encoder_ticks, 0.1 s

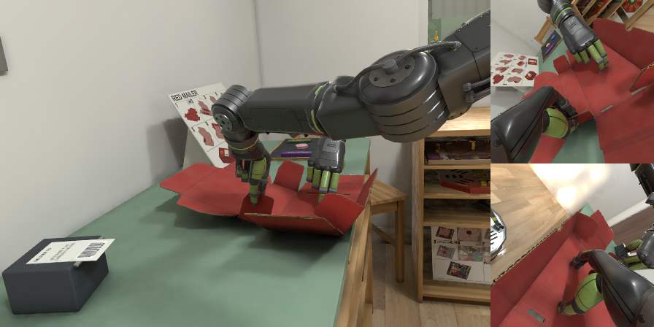R joints 33 29 -42 86 71 -67 -68, 483 -102 798, 20 3 -98, -4 100 2, 76, tips 15 2 124, 24 92 125, 7 93 126, -10 40 66, -22 39 59. L joints 61 11 -55 46 -100 68 109, 603 46 850, 13 3 -99, -3 100 3, 0, tips 13 -39 123, 19 -50 125, 3 -52 124, -10 -40 63, -21 -39 57. Torso joints 451. Base. Camera 327 802 1132, 35 -90 -25, -94 -34 -10
2428,2379,1570,3023,2858,1289,1277,76,15,2,124,24,92,125,7,93,126,-10,40,66,-22,39,59,2743,2170,1424,2571,913,2819,3290,0,13,-39,123,19,-50,125,3,-52,124,-10,-40,63,-21,-39,57,451,0,0,2048

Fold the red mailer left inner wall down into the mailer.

2422,2378,1561,3010,2843,1293,1275,72,21,0,125,25,83,126,7,93,126,-10,40,66,-21,39,59,2746,2168,1424,2566,913,2818,3288,0,19,-66,110,18,-33,118,5,-40,117,-10,-40,61,-20,-39,55,451,0,0,2048
